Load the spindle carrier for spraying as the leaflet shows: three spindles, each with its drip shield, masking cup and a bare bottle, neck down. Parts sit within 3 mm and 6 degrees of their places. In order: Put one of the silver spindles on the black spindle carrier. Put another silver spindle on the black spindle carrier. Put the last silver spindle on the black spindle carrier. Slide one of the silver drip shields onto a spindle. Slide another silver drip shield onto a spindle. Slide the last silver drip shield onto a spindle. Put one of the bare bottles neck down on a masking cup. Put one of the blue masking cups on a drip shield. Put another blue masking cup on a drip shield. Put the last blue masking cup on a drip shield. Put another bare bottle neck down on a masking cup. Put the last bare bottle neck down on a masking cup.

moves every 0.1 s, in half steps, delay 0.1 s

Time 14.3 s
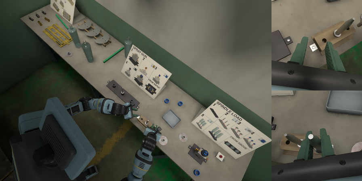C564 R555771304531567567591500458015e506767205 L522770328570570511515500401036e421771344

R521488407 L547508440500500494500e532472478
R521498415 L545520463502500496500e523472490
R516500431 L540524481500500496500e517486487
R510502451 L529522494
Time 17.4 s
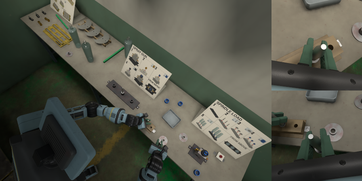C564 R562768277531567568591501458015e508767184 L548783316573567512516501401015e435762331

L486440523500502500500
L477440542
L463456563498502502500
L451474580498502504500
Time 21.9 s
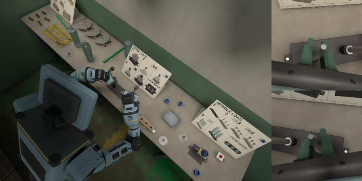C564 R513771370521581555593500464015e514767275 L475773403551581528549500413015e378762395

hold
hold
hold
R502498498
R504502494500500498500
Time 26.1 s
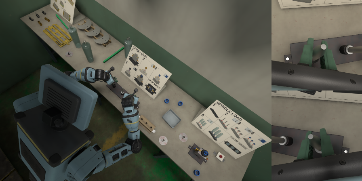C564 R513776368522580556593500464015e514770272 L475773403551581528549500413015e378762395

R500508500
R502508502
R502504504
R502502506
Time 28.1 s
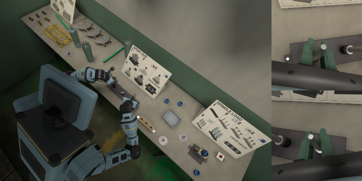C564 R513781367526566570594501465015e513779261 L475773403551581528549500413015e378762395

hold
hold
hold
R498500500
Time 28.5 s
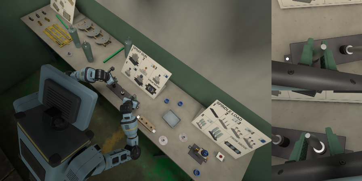C564 R513782367526566570594501465036e513779261 L475773403551581528549500413015e378762395

hold
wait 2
L500502500
L500506500
L502510500
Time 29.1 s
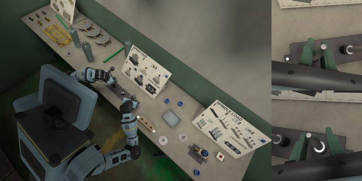C564 R513782367526567570594500465036e513779261 L475773403551581528549500413015e378762395

L502512500
L502512500
L502510500
L502510500
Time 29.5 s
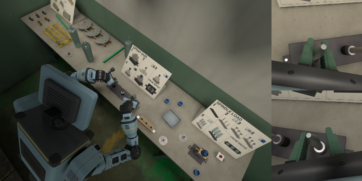C564 R513782367526567570594500465036e513779261 L475776403551581528549500413015e377763394

L502508500
L504506502
L504506502
L506506502
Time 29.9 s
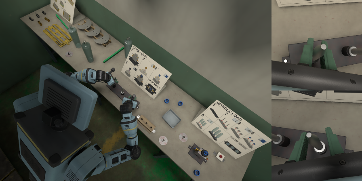C564 R513782367526567570594500465036e513779261 L476777403551581529549500413015e377764394

L502502500502502494500
L498496498507502487500
L496496496507500483500
L494498496507500485500
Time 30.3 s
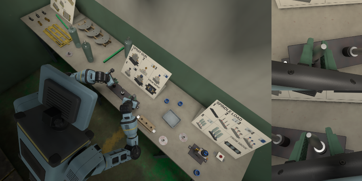C564 R513782367526567570594500465036e513779261 L476778403555577531548500412015e375765394

L494498496507500487500
L494500496507498487500
L494500496507500487500
L496506496
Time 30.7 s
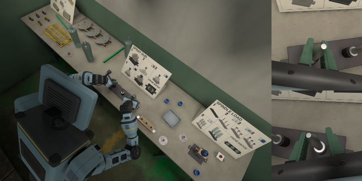C564 R513782367526567570594500465036e513779261 L474778402563569536549501413015e370769394

L498510498
L500510498
L500510498
L498512498
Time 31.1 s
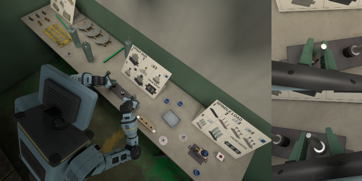C564 R513782367526567570594500465036e513779261 L474780402564567536548501412015e368771393

L498512498
L500508498
L500506498498500500521
L500504498
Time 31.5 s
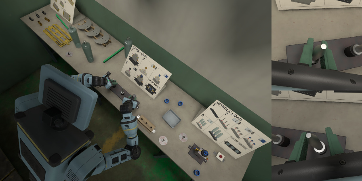C564 R513782367526567570594500465036e513779261 L474782402565567536548501412015e367772393

hold
hold
hold
hold
R498496496 L494494498
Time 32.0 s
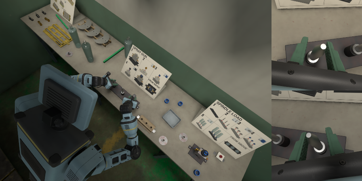C564 R513782367526567570594500465036e513779261 L474782402565567535548500412036e367772393

R497490490 L488488495
R493484481 L479478490
R490476475 L469470485
R487468465500502500500 L461462483500496502500
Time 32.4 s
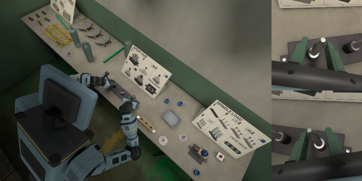C564 R512779364526567570594501465036e514778260 L471779400565567536548500412036e365771394

R486458455500504500500 L455458486498492504500
R488450447498508500500 L444456500495486508500
R495442439496512500503 L432454519493480511500
R506440430496516502500 L423456538491472513500
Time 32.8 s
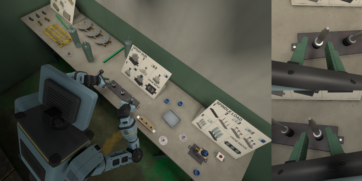C564 R509769353529567568592500461036e516776257 L459769399559571539555500417036e362768396

R516438421496518502500e539442467 L415456553491468513503
R529444414496520502500e549420440 L415454561491468513500e458446523
R541456409496522502505e538434429 L417452560489468511500e448420526
R550470404496522504500e520460421 L420442546489470511500e448406526
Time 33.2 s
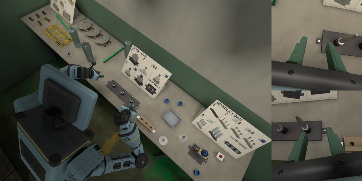C564 R514757336538569562585500448044e524764249 L441759410543578545572500431039e355759400

R552484402496522504503e509474410 L426434524491472509504e456404519
R556496402496522502500 L436424493491472507500e471404512
R560506402498522502503 L442424467492474505500e484406505
R564516405498522504500 L439434455494476506500e478410498
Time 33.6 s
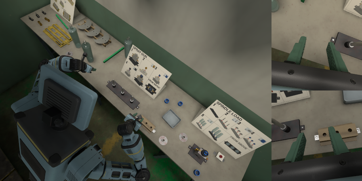C564 R525754315546571553576500435050e527757230 L426745412529583547586500448043e346738404

R565526409498522502500 L433448457494478506503e464420493
R569536417498520502500 L422474478494478504500e435438485
R572542424498520502500 L413500503496480502500e414462477
R576548432498520502500 L411524531496482502500e400484470
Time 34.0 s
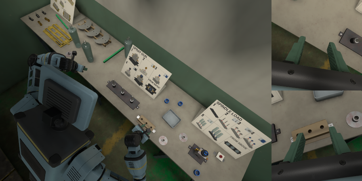C564 R540760295553572545564500424050e521748202 L410736405519586548593500463046e336722402

R575554442498520502503 L416538551498484502504e402508468
R578562452498520502500 L419546564500486500500
R577566462498520502500 L424548568500488500500
R572570476500518502500 L428550571502488500500
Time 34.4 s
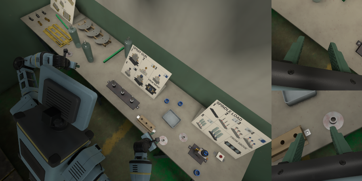C564 R557773283558574535552500415053e514726188 L392744416513586549597500475050e315723395

R565566487500514500500 L430550573504488500500
R552554498498510500500 L432550573506490498500
R540546505498508500500 L432552575508492499500
R525530508e507542517 L436552575508494499500
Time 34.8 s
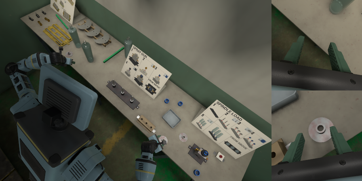C564 R570786281560574529544500410053e516738191 L376755432509585552598500483050e301729387

R514516505500502500500 L438552575508496499500
R506504502 L438554577510496499500
L442552578512496497500
L445554580514498497500
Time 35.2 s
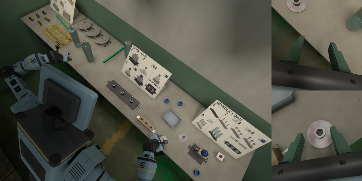C564 R573789282561574528542500409053e517744193 L362767449508581558599501486050e293731379

L447556582516500497500
L455558581516502497500
L466558578514502497500
L481552567512502497500
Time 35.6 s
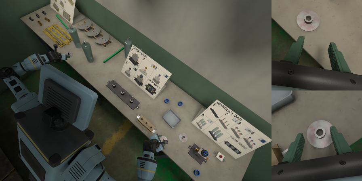C564 R573789282561574528542500409053e517744193 L351779466509574566599501486050e290732377

L492546554508502499500
L499532536
L504520520
L505508508502500498500
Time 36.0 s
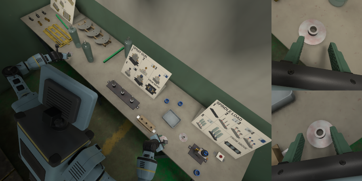C564 R573789282561574528542499409053e517744193 L349788477510572569599501485050e294733381

hold
hold
hold
R500504498 L498498504
R502508494 L496496506
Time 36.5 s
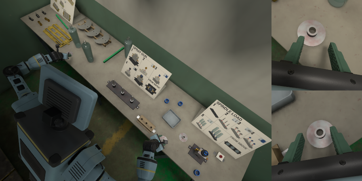C564 R573789282561574528542500409053e517744193 L349789477510571570599500485050e295734381

R508516495 L493494509
R512522499502500500490 L493496515
R516526503 L494504524
R518522505500500500489 L496512528
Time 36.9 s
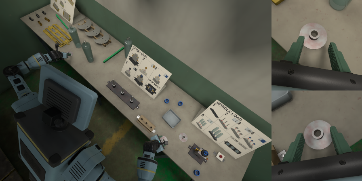C564 R575792281561574528542500409051e517745193 L348788479510571570599500485050e295734382

R513514507 L498520530
R508508505500500500460 L502524528500502500490
L502524524
L503518518
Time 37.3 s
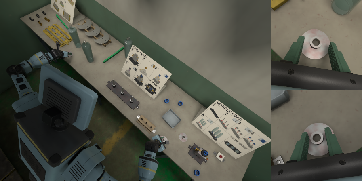C564 R578796283561574529542500409026e517749195 L347792486511571570599500484046e299736385

L503512510
L502506506
hold
hold
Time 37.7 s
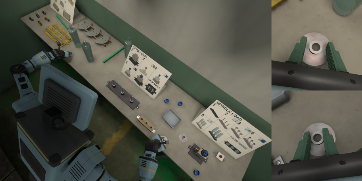C564 R578796283561574529542500409025e517749195 L348795489511571570599500484040e302737387

L500500500500500500460
hold
hold
hold
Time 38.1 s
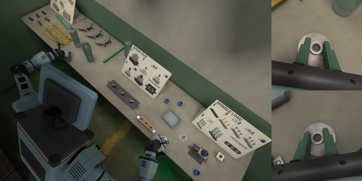C564 R578796283561574529542500409025e517749195 L348795489511571570599500484025e302737387

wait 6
R500492500 L500492500
R498482502 L502482498
R493464509500498500500 L508464495
R484450521500494500500 L517450489498502500500
